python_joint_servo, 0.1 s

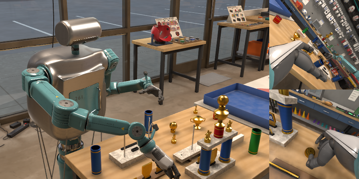R joints 92 16 -95 55 62 -43 74, 730 -89 56, 8 36 -93, 97 -24 -1, 30, tips 16 16 107, 16 78 108, 6 43 74. L joints -25 16 49 123 118 -69 25, 322 328 150, 25 -97 3, -96 -24 14, 96, tips 15 12 123, 21 -106 124, 4 -106 125. Torso joints 239. Base. Camera 1222 -909 781, -59 72 -36, 77 64 1
right.servo_j([1.603, 0.285, -1.666, 0.958, 1.074, -0.750, 1.289])
right.gripper.move(0.030)
right.move_thumb(0.016, 0.016, 0.107)
right.move_index(0.016, 0.078, 0.108)
right.move_middle(0.006, 0.043, 0.074)
left.servo_j([-0.428, 0.282, 0.857, 2.145, 2.056, -1.206, 0.429])
left.gripper.move(0.096)
left.move_thumb(0.015, 0.012, 0.123)
left.move_index(0.021, -0.106, 0.124)
left.move_middle(0.004, -0.106, 0.125)
torso.move(0.239)
base.move(0.000, 0.000, 0.000)

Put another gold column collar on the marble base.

right.servo_j([1.540, 0.256, -1.658, 0.872, 1.076, -0.668, 1.221])
right.move_thumb(0.016, 0.017, 0.107)
right.move_middle(0.007, 0.043, 0.074)
left.servo_j([-0.428, 0.281, 0.858, 2.145, 2.057, -1.207, 0.429])
